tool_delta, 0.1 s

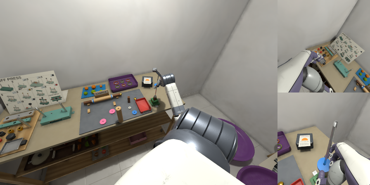R 145 518 650, -40 88 27, 56 0 83, 22, tips 17 21 106, 17 72 108, 6 45 63, -10 43 56, -22 42 51. L -564 257 17, 17 58 80, 98 -18 -8, 96, tips 15 12 123, 21 -106 124, 4 -106 125, -13 -107 122, -28 -104 102. Base. Head -49 42. Camera 724, 0 67 74, 100 0 0

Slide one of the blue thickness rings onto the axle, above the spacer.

R481500534500500500485t500504499i501495499m500500500r500499500l500500500 L500500500 B500500500
